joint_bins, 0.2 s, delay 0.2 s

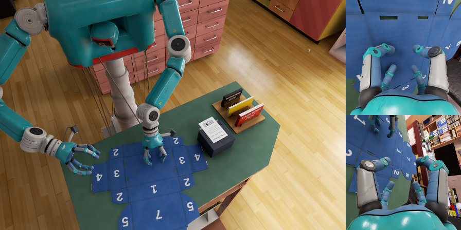R joints 35 59 -46 91 114 -24 26, 567 -239 138, 58 71 -40, 81 -55 18, 70, tips 0 -42 123, 42 0 123, 0 41 123, -41 0 123. L joints 76 7 -89 50 60 -51 -76, 597 -12 25, 46 -10 -88, 76 55 34, 53, tips 0 34 123, 32 0 122, 0 -32 122, -34 0 123. Torso joints 561. Base. Camera 1003 -132 918, -53 26 -81, 43 90 1

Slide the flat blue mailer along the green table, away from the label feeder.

129 124 130 123 130 123 123 141 128 128 128 128 128 128 128 128 128 128 128 128 130 122 124 142 117 115 161 126 128 128 128 130 128 128 128 127 128 128 128 128 128 128 128 128
